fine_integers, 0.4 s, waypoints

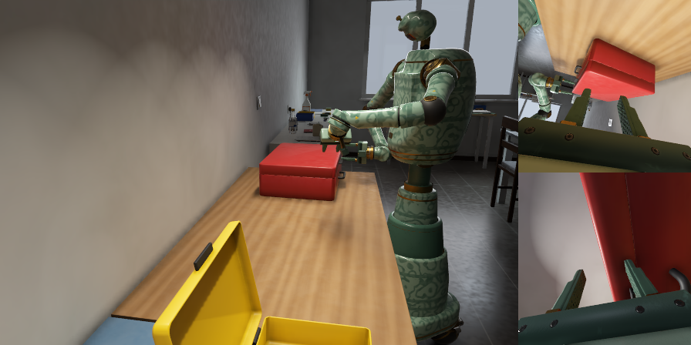R 311 -277 161, 98 -20 -1, -1 1 -100, 62. L 444 273 291, 6 -77 -64, 100 8 0, 43. Base. Camera 635 1875 621, 6 -96 -26, -100 -6 -1
31120,-27659,16055,-11117,13630,-13455,6246,44431,27289,29066,16224,17453,-7610,4327,0,0,0

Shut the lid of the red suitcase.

30407,-27563,16026,-11231,13710,-13418,6283,44464,27270,29049,16224,17456,-7613,4328,1,2,1
